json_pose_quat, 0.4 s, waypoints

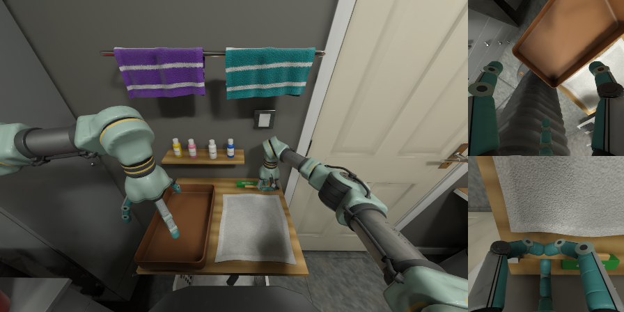R 644 -155 28, 0 0 -100, 51 86 0, 8, tips 0 -11 131, 5 1 132, -18 10 132. L 374 199 230, 0 -1 -100, 96 -27 0, 142, tips 0 82 147, 71 -41 147, -71 -41 147. Base. Head 0 35. Camera 116 1 597, 82 0 -58, 0 -100 0
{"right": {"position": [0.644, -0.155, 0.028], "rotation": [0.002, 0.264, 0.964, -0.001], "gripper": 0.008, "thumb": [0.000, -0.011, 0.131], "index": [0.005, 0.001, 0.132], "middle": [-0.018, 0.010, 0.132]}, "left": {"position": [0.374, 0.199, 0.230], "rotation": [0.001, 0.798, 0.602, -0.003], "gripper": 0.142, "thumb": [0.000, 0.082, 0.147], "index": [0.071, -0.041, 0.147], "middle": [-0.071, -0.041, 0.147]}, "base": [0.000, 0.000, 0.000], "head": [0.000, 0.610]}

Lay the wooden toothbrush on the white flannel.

{"right": {"position": [0.490, -0.111, 0.047], "rotation": [0.000, 0.245, 0.969, 0.000], "gripper": 0.000, "thumb": [0.000, -0.009, 0.130], "index": [0.000, 0.000, 0.129], "middle": [-0.014, 0.008, 0.130]}, "left": {"position": [0.373, 0.199, 0.231]}, "head": [-0.002, 0.610]}
